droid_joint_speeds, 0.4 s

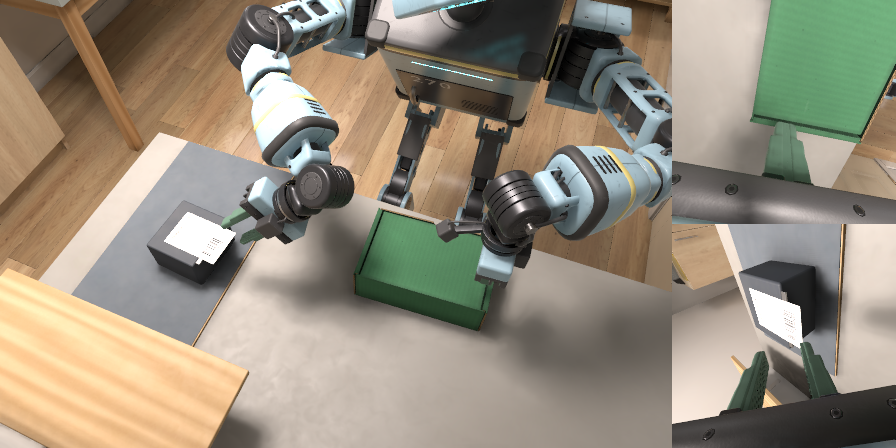R joints 149 14 -120 74 -104 104 41, 657 -247 144, 26 -74 -62, -3 63 -77, 35. L joints 139 32 -91 82 103 -99 -36, 583 184 129, -1 -1 -100, -100 -5 1, 0. Torso joints 295. Base. Camera 1071 152 941, -51 -25 -83, -38 92 -5

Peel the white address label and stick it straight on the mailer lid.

[-0.10, -0.12, -0.20, 0.11, -0.25, 0.04, 0.21, 0.68, 0.00, 0.00, 0.00, 0.00, 0.00, 0.00, 0.00, 1.00, 0.000, 0.000, 0.000, 0.000]
